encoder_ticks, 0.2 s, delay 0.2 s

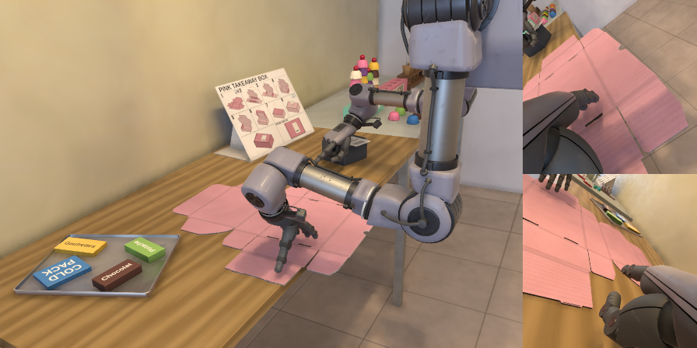R joints 11 30 78 74 -75 -75, 480 -356 813, 8 15 -98, 45 88 17, 0, tips 33 78 96, 30 142 99, 5 40 63, -11 37 59, -27 36 54. L joints -5 0 109 31 -100 -81, 341 192 799, -1 11 -99, -4 99 11, 96, tips 16 26 117, 30 -140 101, 5 -150 106, -20 -142 101, -44 -120 88. Torso joints 518. Base. Camera -138 1013 1387, 52 -77 -37, -84 -53 -6
2179,2386,2932,2889,1191,1195,0,33,78,96,30,142,99,5,40,63,-11,37,59,-27,36,54,1986,2047,3284,2405,909,1126,96,16,26,117,30,-140,101,5,-150,106,-20,-142,101,-44,-120,88,518,0,0,2048

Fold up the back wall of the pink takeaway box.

2178,2390,2931,2892,1190,1194,0,33,78,96,30,143,98,5,40,63,-11,37,59,-27,36,54,1969,2031,3245,2387,960,1100,96,17,26,117,30,-140,100,5,-149,106,-20,-142,101,-44,-121,87,518,0,0,2048
